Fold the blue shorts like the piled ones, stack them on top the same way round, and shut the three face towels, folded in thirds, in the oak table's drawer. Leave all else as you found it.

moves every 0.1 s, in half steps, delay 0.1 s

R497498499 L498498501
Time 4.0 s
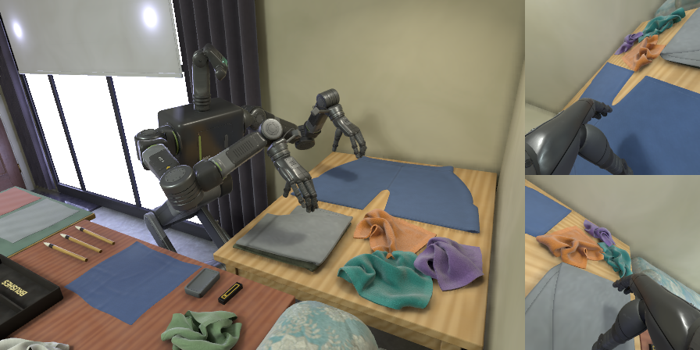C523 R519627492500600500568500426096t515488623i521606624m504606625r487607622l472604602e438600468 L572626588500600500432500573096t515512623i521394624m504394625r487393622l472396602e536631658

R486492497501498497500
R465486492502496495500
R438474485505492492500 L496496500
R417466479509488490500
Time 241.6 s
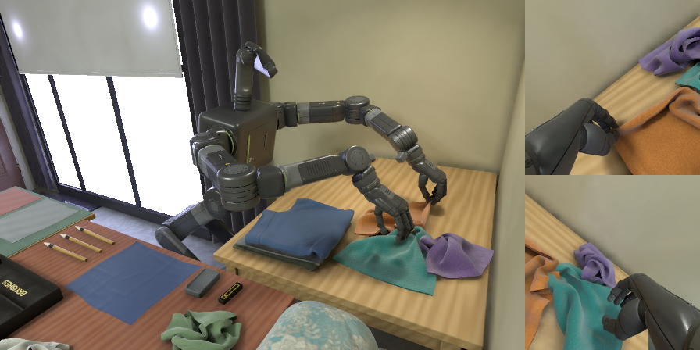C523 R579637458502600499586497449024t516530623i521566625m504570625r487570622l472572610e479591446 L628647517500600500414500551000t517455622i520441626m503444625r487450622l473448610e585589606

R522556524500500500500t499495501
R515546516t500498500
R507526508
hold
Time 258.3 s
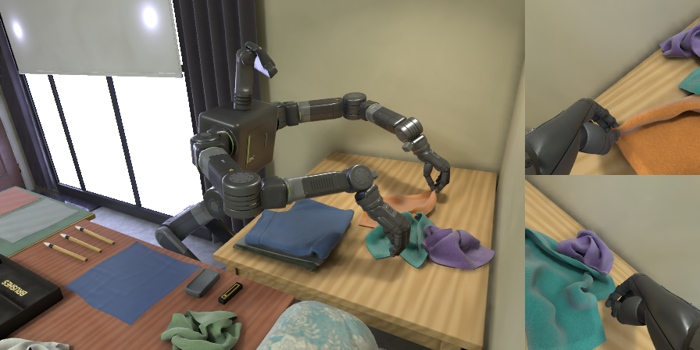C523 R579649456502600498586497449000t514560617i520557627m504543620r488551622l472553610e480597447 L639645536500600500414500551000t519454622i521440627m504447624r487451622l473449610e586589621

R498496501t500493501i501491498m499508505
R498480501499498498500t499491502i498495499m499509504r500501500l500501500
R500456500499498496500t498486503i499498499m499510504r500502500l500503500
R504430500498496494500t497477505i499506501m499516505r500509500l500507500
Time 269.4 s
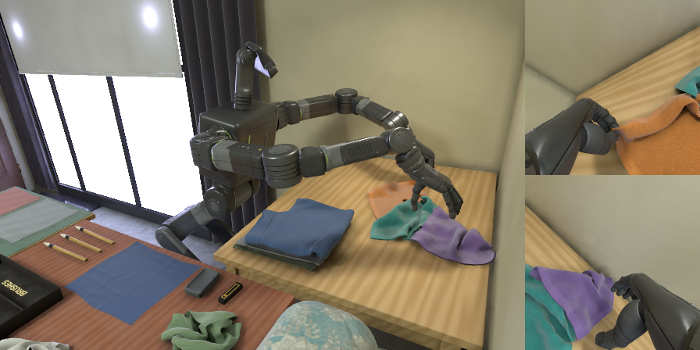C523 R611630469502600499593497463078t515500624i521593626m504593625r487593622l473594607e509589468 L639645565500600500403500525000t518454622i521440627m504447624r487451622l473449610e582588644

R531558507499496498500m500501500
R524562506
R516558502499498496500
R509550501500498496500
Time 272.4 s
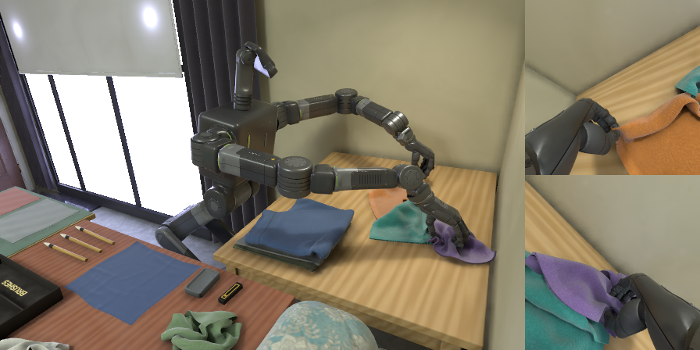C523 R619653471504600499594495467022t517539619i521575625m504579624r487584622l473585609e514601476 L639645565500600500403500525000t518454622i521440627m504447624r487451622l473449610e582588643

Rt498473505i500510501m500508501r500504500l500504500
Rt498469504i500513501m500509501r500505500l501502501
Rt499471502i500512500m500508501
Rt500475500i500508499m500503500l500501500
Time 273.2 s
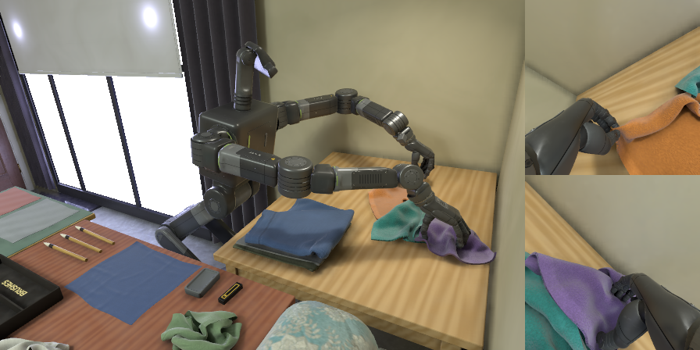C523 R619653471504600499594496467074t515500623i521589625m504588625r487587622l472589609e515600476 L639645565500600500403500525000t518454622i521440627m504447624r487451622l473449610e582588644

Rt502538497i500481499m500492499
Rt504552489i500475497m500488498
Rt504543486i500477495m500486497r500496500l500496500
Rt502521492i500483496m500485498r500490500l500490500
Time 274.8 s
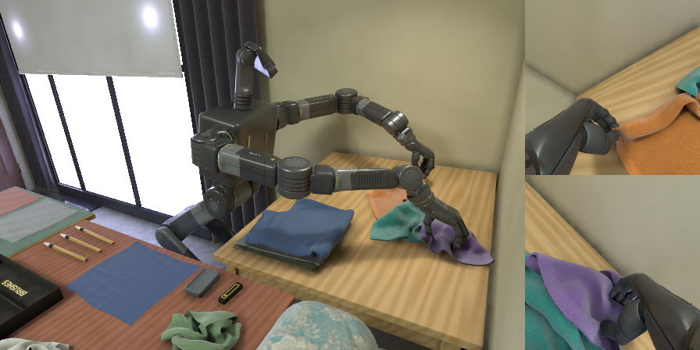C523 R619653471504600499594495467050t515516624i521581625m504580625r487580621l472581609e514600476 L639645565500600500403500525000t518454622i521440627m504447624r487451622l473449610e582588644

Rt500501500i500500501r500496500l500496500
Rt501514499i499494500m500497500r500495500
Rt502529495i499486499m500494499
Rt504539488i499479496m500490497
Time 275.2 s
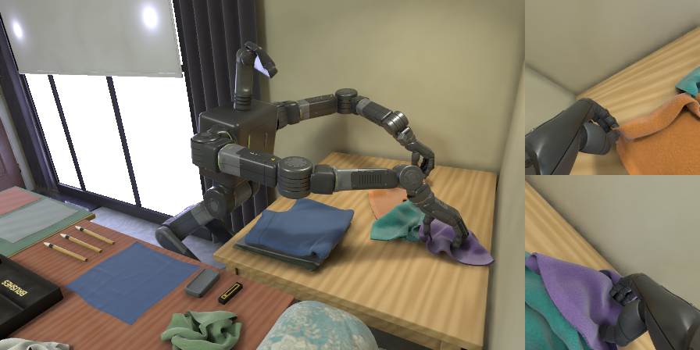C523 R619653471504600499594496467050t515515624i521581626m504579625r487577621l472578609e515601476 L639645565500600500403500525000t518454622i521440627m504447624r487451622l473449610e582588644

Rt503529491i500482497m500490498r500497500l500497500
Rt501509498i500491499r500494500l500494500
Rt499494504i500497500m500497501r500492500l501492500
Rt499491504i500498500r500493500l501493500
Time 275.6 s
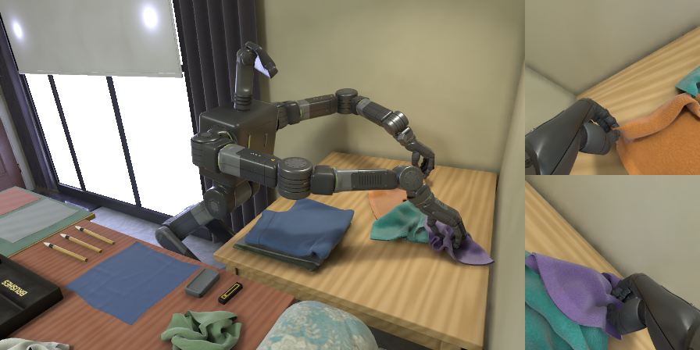C523 R619653471505600499594495467005t517547618i521566624m504568623r487571621l472573609e514601475 L639645565500600500403500525000t518454622i521440627m504447624r487451622l473449610e582588644

Rt499491504i500499500r500496500l500496500
Rt499487504i500503501m500503501r500502500l500502500
Rt499482503i500507501m500506501r500507500l500507500
Rt499482502i500509501m500507501r500508500l500508500
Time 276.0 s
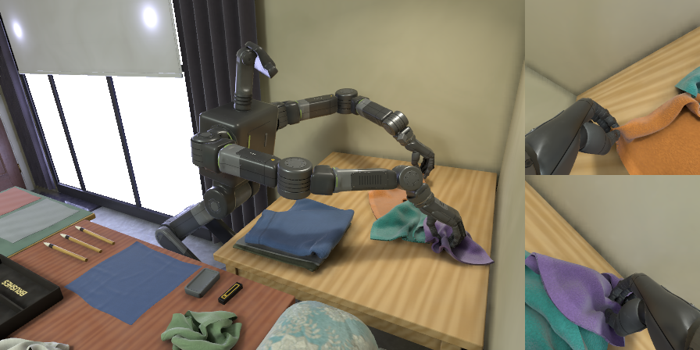C523 R619653471505600499594495467017t516535622i520566624m504569624r487568621l473570609e514601475 L639645565500600500403500525000t518454622i521440627m504447624r487451622l473449610e582588644

Rt499484502i501509502
Rt499487501i501507501
Rt500489501
Rt500491501
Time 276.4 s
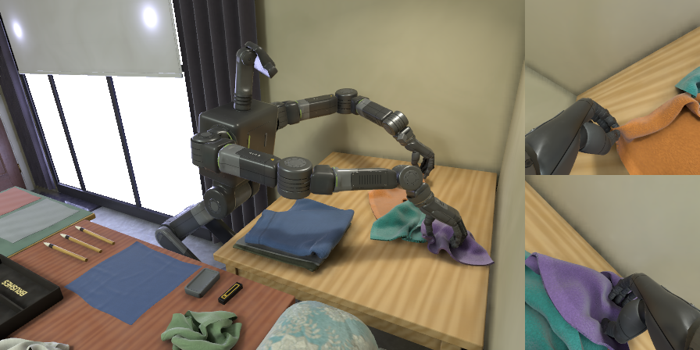C523 R619653471505600499594495467040t515520624i521575625m504575625r487575621l472576609e514601476 L639645565500600500403500525000t518454622i521440627m504447624r487451622l473449610e582588644

Rt500500501i500501500r500496500l500496500
Rt501514498i499493499m500497499r500495500l500495500
Rt503529493i499486497m500493498
Rt504539486i499479495m500489497
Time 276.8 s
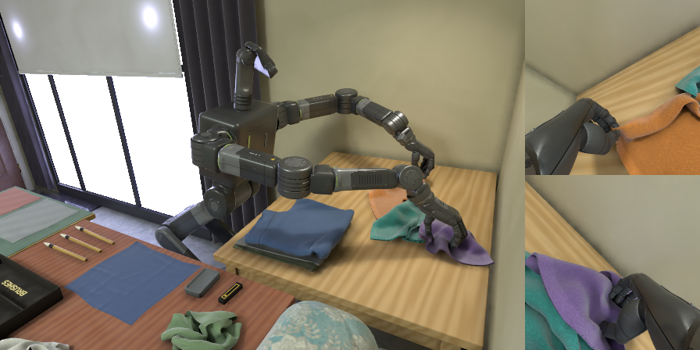C523 R619653471504600499594496467033t515525623i521573625m504573624r487571621l472573609e514601476 L639645565500600500403500525000t518454622i521440627m504447624r487451622l473449610e582588644

Rt503525490i500484496r500497500l500497500
Rt500506499i500493499m500495500r500495500l500495500
Rt499497502i500496500m500499501r500494500l500494500
Rt499494503i500497500m500499501r500495500l500495500
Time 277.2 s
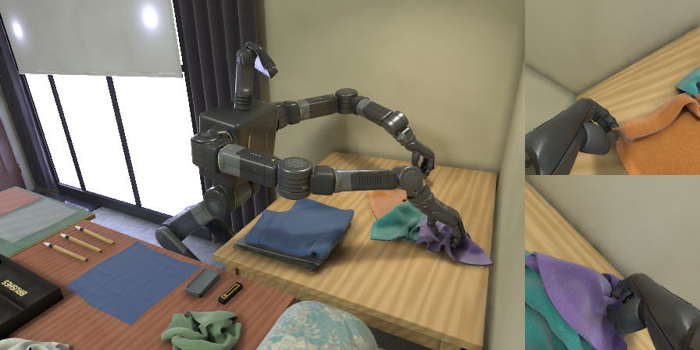C523 R619654471505600499594495467003t517546618i521564623m504565623r487567621l472569609e514601475 L639645565500600500403500525000t518454622i521440627m504447624r487451622l473449610e582588644

Rt499493503i500498500m500500501
Rt499490503i500501501m500502501r500502500l500502500
Rt499486503i500505501m500504501r500506500l500506500
Rt499486503i500506502m500505501r500507500l500507500
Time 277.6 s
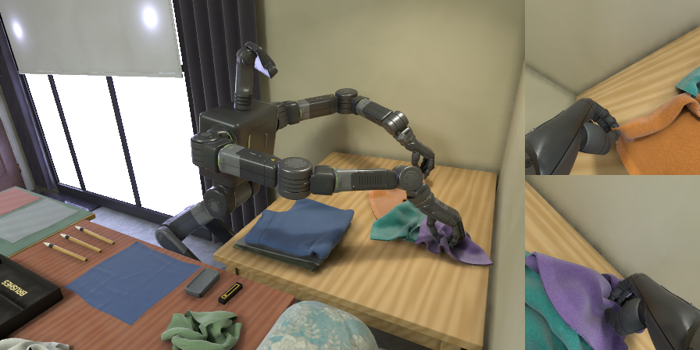C523 R619653471505600499594495467011t516538622i521563624m504564624r487563621l472565609e514601475 L639645565500600500403500525000t518454622i521440627m504447624r487451622l473449610e582588644

Ri501507502m500504501
Rt500494501i501507502m500504501
Rt500499501i500502501m500499501r500498500l500498500
Rt500502500m501500500
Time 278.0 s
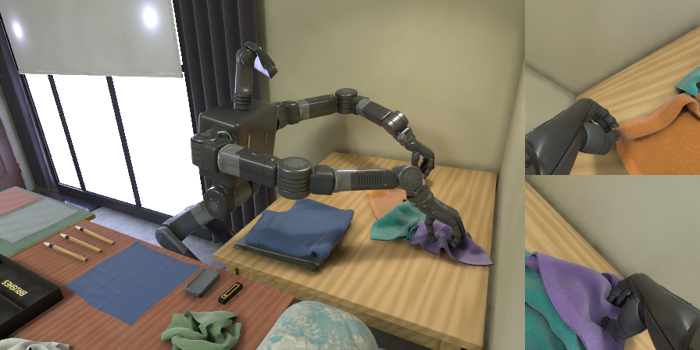C523 R619653471505600499594495467028t515525624i521567625m504570625r487570621l472571609e514601475 L639645565500600500403500525000t518454622i521440627m504447624r487451622l473449610e582588644

Rt501508499i500498500m500498500r500494500l500494500
Rt501514497i500495499m500497499r500494500l500495500
Rt502520494i500490497m500495498
Rt503524491i499486496m500493498l500497500
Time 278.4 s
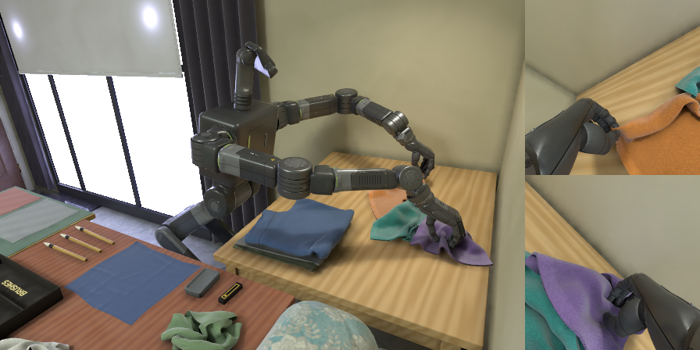C523 R619653471505600499594495467011t516539622i521563624m504566624r487563621l472566609e514601476 L639645565500600500403500525000t518454622i521440627m504447624r487451622l473449610e582588644

Rt504528486i499482494m500491497r500498500
Rm500492497l500498500
Rt504526485i500480493m501491497r500497500l500498500
Rt504527484i500479492m501491497r500497500l500497500
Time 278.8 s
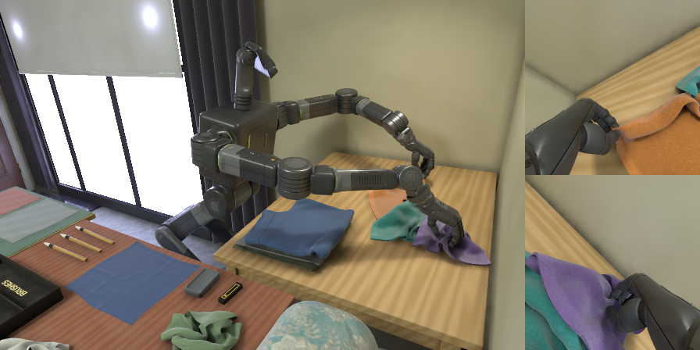C523 R619653471505600499594495467002t516545620i521562624m504561623r487561621l472563609e514601475 L639645565500600500403500525000t518454622i521440627m504447624r487451622l473449610e582588644

Rt504528483i499478491
Ri497478491m500491497r500498500l501497500
Rt503529483r500498500
Ri498477491m500490497
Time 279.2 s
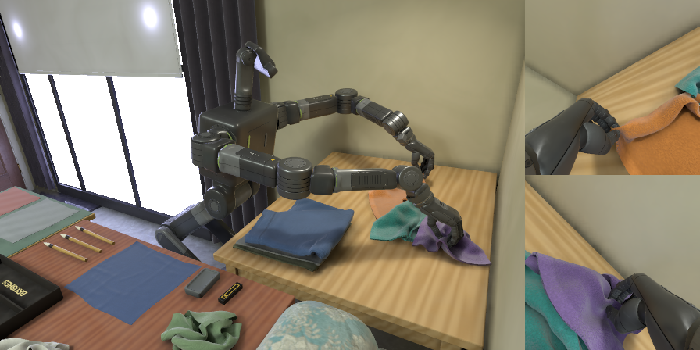C523 R619653471505600499594495467001t515545620i519562625m504560624r487558621l473559609e514601475 L639645565500600500403500525000t518454622i521440627m504447624r487451622l473449610e582588644

Rt505529482r500498500l500499500
Ri502475490m501490496l500498500
Rt506530482
Rr500499500
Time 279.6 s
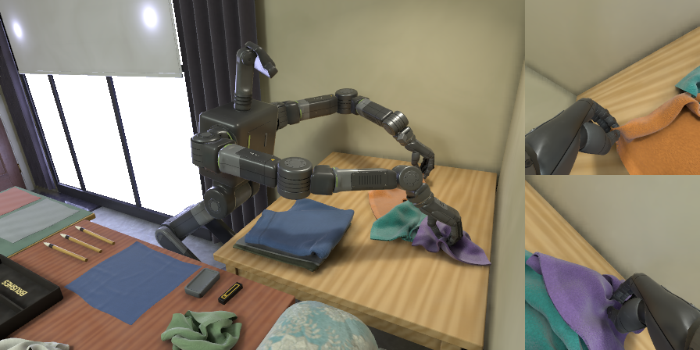C523 R619653471505600499594495467000t514545620i515562625m504559624r487556621l473558609e514601476 L639645565500600500403500525000t518454622i521440627m504447624r487451622l473449610e582588644

Rm501490496
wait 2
R495498498r500499500l500499500
R493490498
R493480498i504474490
R491472499t506531481
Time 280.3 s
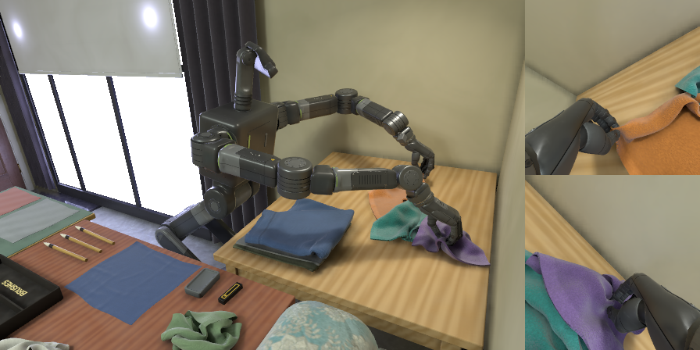C523 R618653471504600499594495467000t514545621i516562625m504559624r487554621l473557609e514600475 L639645565500600500403500525000t518454622i521440627m504447624r487451622l473449610e582588644

R492466501i503474489m501490495
R492468501t506532481i502474489m501489495r500499500l500499500
R494470502
R494478500
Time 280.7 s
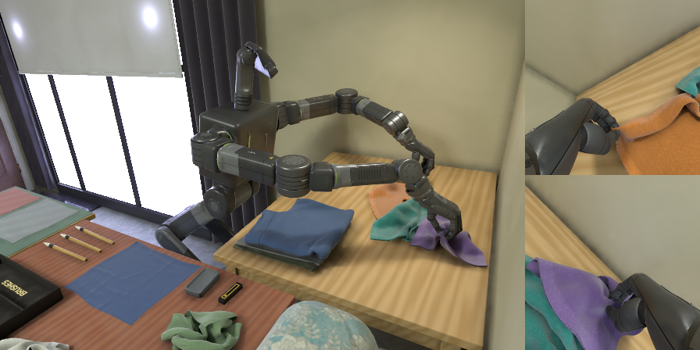C523 R618648471504600499594495467000t517546621i520561626m504558624r487554621l473556609e513598473 L639645565500600500403500525000t518454622i521440627m504447624r487451622l473449610e582588644

R496486500i499473488
R496494500t504532480
hold
hold
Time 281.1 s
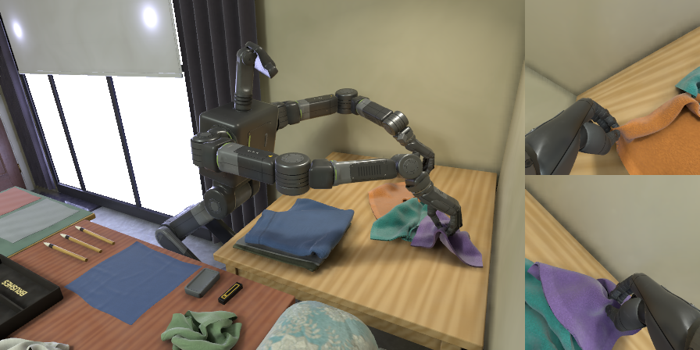C523 R617645471504600499594496467000t517546621i522561626m505558625r487553621l473555609e513596473 L639645565500600500403500525000t518454622i521440627m504447624r487451622l473449610e582588644

hold
R493498494
R490498487
R488498481
R488498481
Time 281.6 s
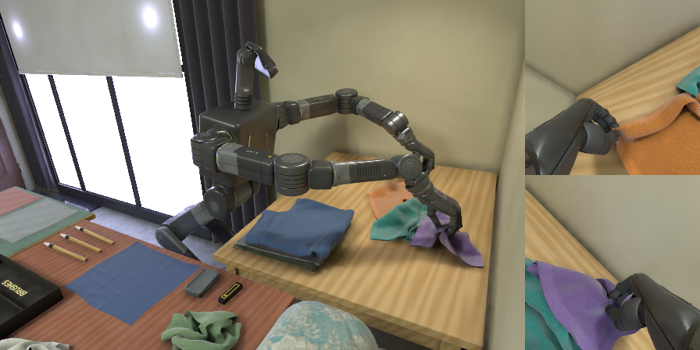C523 R616645469504600499594496467000t517546621i522561626m505558625r487553621l473555609e512596472 L639645565500600500403500525000t518454622i521440627m504447624r487451622l473449610e582588644

R489498483
R490498485
R491498488
hold
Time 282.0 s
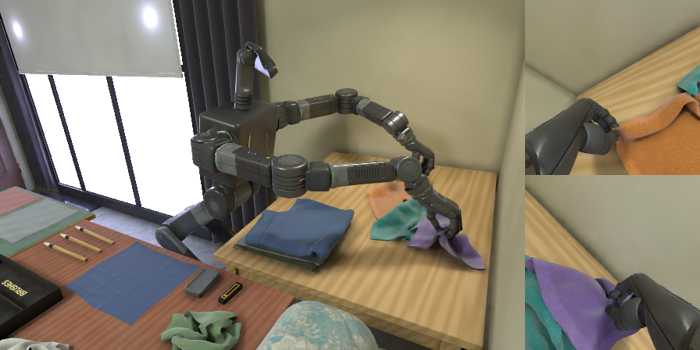C523 R615645466504600499594496467000t517546621i522561626m505558625r487553621l473555609e511596470 L639645565500600500403500525000t518454622i521440627m504447624r487451622l473449610e582588644

hold
hold
R495498493
R491498488
R489498483
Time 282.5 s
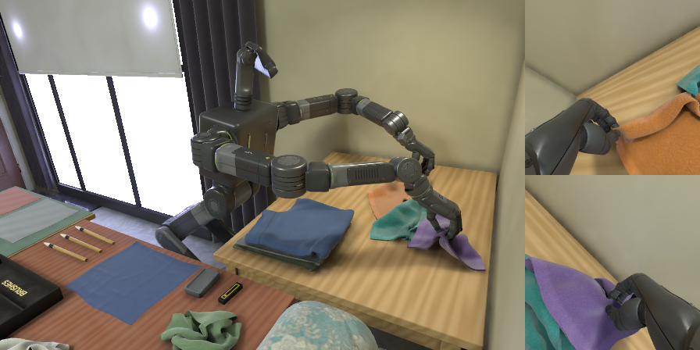C523 R615645465504600499594496467000t517546621i522561626m505558625r487553621l473555609e510596470 L639645565500600500403500525000t518454622i521440627m504447624r487451622l473449610e582588644

R489496483
R488496481
R489498483
R491498488
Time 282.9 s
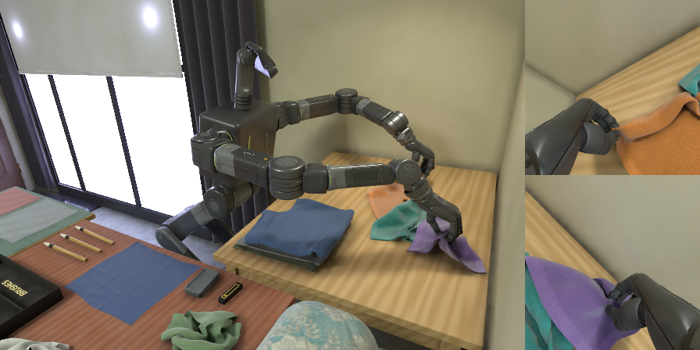C523 R613645462504600499594496467000t517546621i522561626m505558625r487553621l473555609e509597468 L639645565500600500403500525000t518454622i521440627m504447624r487451622l473449610e582588644

hold
hold
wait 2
R493498494
R490498487
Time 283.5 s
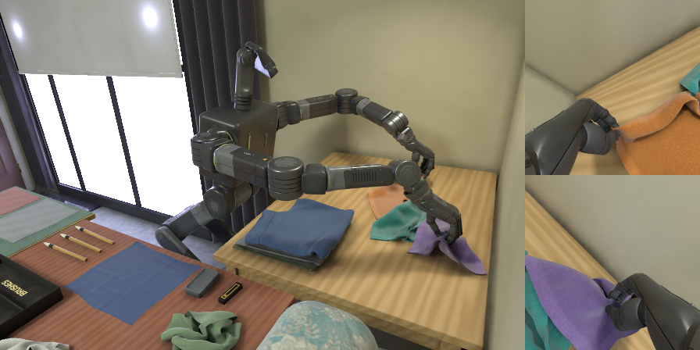C523 R612645461504600499594496467000t517546621i522561626m505558625r487553621l473555609e508597467 L639645565500600500403500525000t518454622i521440627m504447624r487451622l473449610e582588644

R488498481
R488498481
R489498483
R490498485
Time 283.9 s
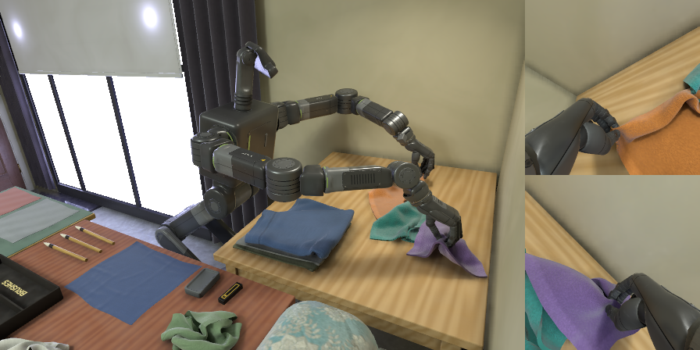C523 R611645458504600499594496467000t517546621i522561626m505558625r487553621l473555609e507597466 L639645565500600500403500525000t518454622i521440627m504447624r487451622l473449610e582588644

hold
R495496493
hold
hold
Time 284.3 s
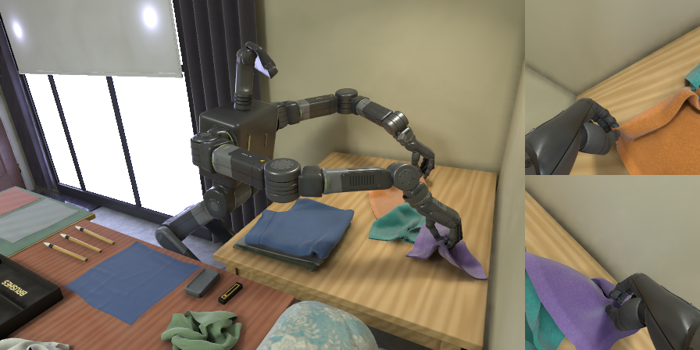C523 R610645456504600499594496467000t517546621i522561626m505558625r487553621l473555609e506597465 L639645565500600500403500525000t518454622i521440627m504447624r487451622l473449610e582588644

R496498501
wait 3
R493498492
R490498487
R488498481
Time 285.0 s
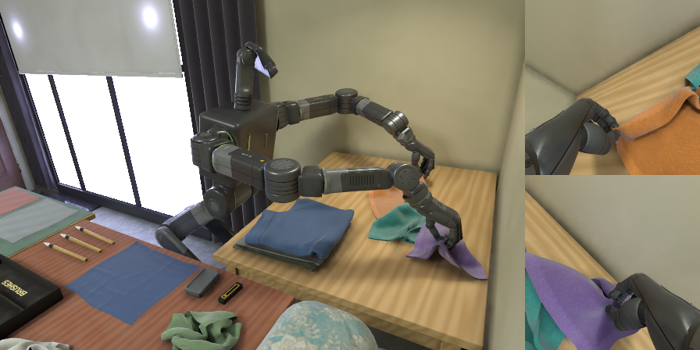C523 R610645456504600499594496467000t517546621i522561626m505558625r487553621l473555609e506597465 L639645565500600500403500525000t518454622i521440627m504447624r487451622l473449610e582588644

R489496483
R489496483
R490496485
hold
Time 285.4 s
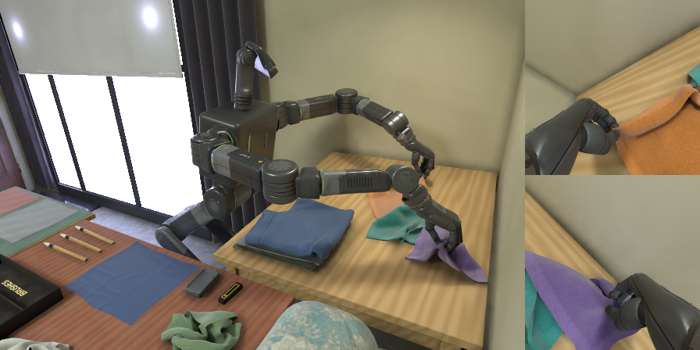C523 R608645452504600499594496467000t517546621i522561626m505558625r487553621l473555609e504597463 L639645565500600500403500525000t518454622i521440627m504447624r487451622l473449610e582588644

R495498493
R497498499
hold
hold
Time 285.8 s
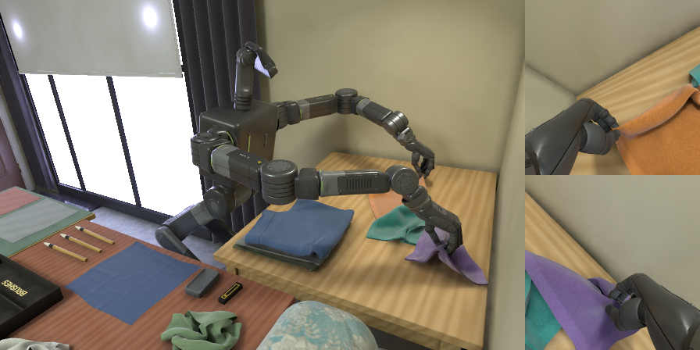C523 R608645451504600499594496467000t517546621i522561626m505558625r487553621l473555609e504597463 L639645565500600500403500525000t518454622i521440627m504447624r487451622l473449610e582588644

R493498494
R490498487
R488498481
R488496481
R489496483
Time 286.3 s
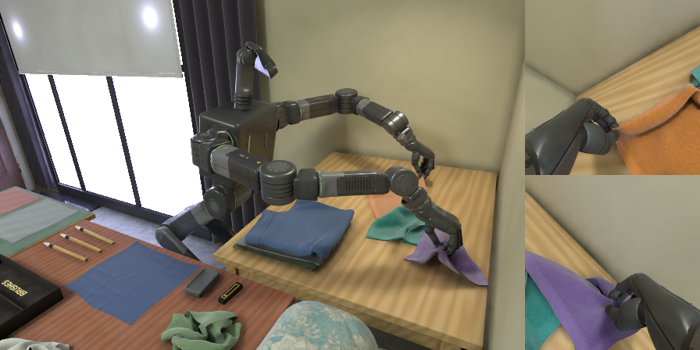C523 R607645449504600499594496467000t517546621i522561626m505558625r487553621l473555609e503597462 L639645565500600500403500525000t518454622i521440627m504447624r487451622l473449610e582588644

R490498485
R491498488
hold
hold
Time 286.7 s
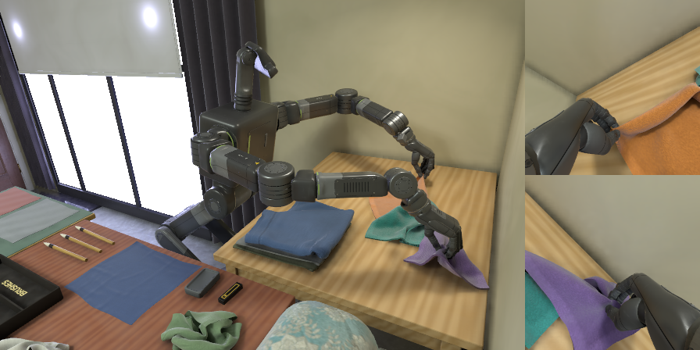C523 R606645446504600499594496467000t517546621i522561626m505558625r487553621l473555609e502597461 L639645565500600500403500525000t518454622i521440627m504447624r487451622l473449610e582588644

hold
R495498493
R491498488
R489498483
R489496483
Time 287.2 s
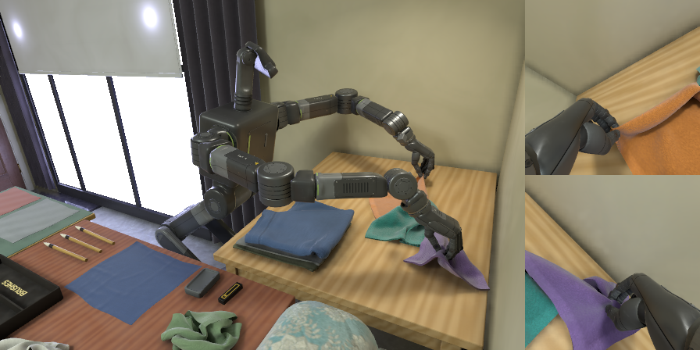C523 R605645445504600499594496467000t517546621i522561626m505558625r487553621l473555609e501597460 L639645565500600500403500525000t518454622i521440627m504447624r487451622l473449610e582588644

R488496481
R489498483
R491498488
hold
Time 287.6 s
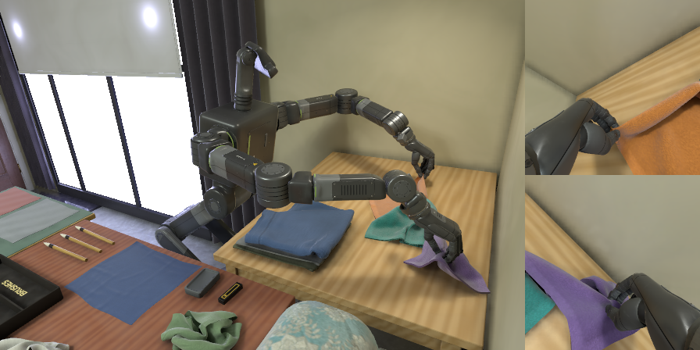C523 R604645442504600499594496467000t517546621i522561626m505558625r487553621l473555609e500597459 L639645565500600500403500525000t518454622i521440627m504447624r487451622l473449610e582588644

hold
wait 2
R495498491
R490498485
R488498481
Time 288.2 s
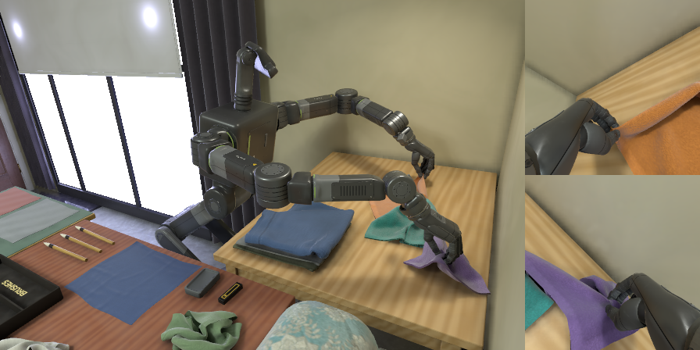C523 R603645441504600499594496467000t517546621i522561626m505558625r487553621l473555609e500597459 L639645565500600500403500525000t518454622i521440627m504447624r487451622l473449610e582588644

R488498481
R489498483
R489498483
R491498488
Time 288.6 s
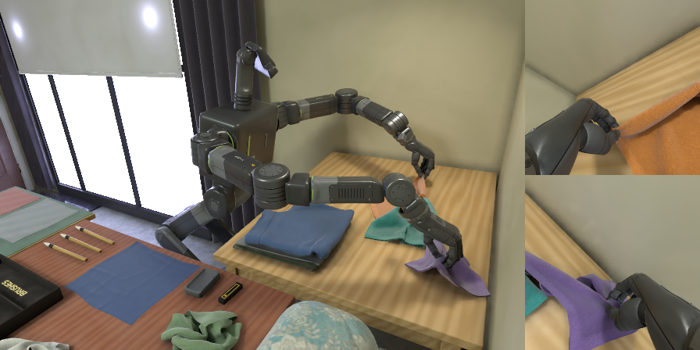C523 R602645437504600499594496467000t518546621i522561626m505558625r487553621l473555609e498598458 L638645565500600500403500525000t518454622i521440627m504447624r487451622l473449610e582588644

hold
R494498496
hold
hold
R490498487
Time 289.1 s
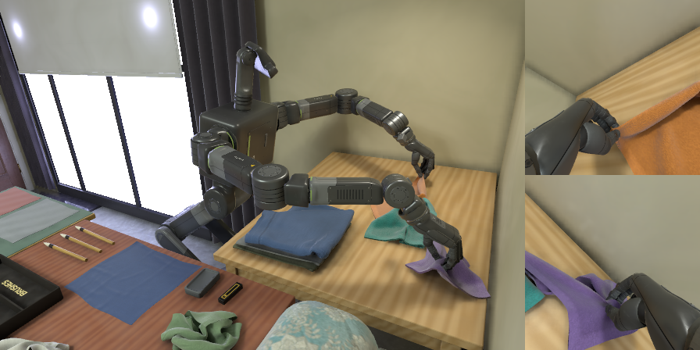C523 R601645436504600499594496467000t518546621i522561626m505558625r487553621l473555609e498598458 L638645565500600500403500525000t518454622i521440627m504447624r487451622l473449610e582588644

R487498477
R487498477
Rr500499500
hold
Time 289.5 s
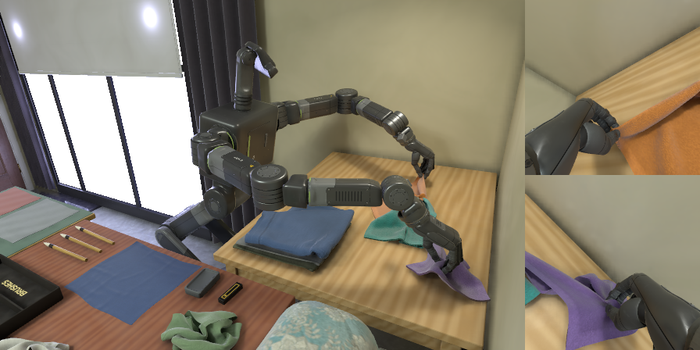C523 R600645434504600499594496467000t518546621i522561626m505558625r487553622l473555609e497598457 L638645564500600500403500525000t518454622i522440627m504447624r487451622l473449610e582588644

hold
hold
R490498485
R486498475
R486498475
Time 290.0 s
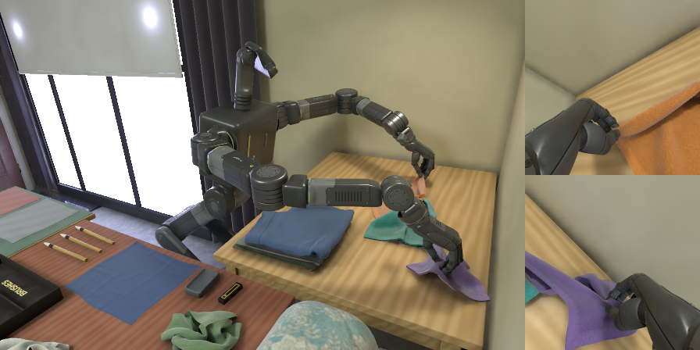C523 R600645433504600499594496467000t518546621i523561626m505558625r487553622l473555609e497598457 L638645564500600500403500525000t519454622i522440627m504447624r487451622l473449610e582588644

Rm500489495l500499500
hold
hold
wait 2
R489498483e500492500
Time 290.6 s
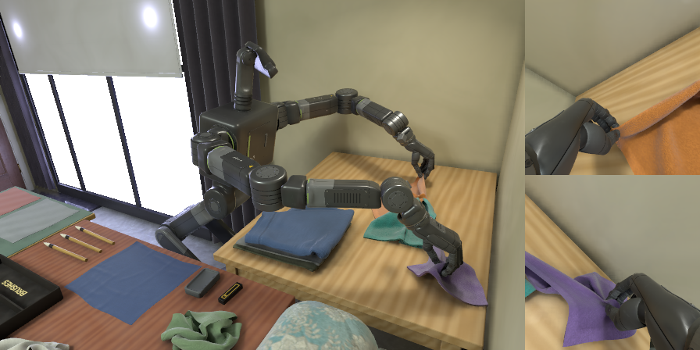C523 R599645431504600499594496467000t518546621i523561626m505557625r487553622l473554609e497598457 L638645564500600499403500526000t519454622i522440627m504447624r487451622l473449610e582588643

R484498474e499484498
R485498472e499484498
hold
R490500487
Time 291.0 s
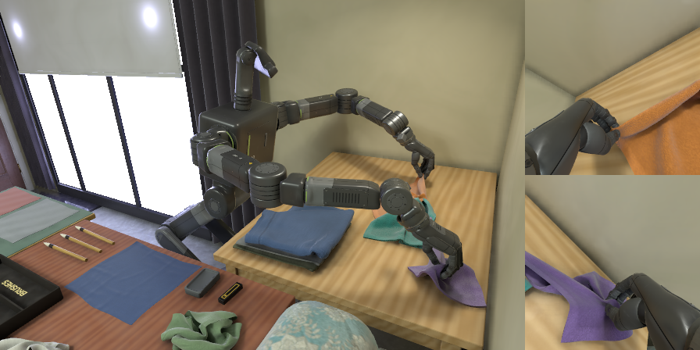C523 R598645429505600500594496467000t519547621i523562626m505557624r487553622l473554609e496596456 L638645564500600499403500526000t519454622i522440627m504447624r487451622l473449610e582588643

hold
hold
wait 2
Re503488503
Re506480504
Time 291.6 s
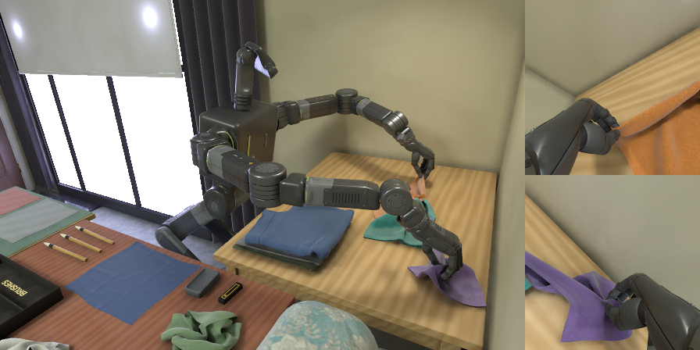C523 R598645429504600500594496467000t519547621i523562626m505557624r487553622l473554609e496595456 L638645564500600499403500526000t519454622i522440627m504447624r487451622l473449610e582588643

Re506476504
Rm500490495
R487498484
R482498475498504501500
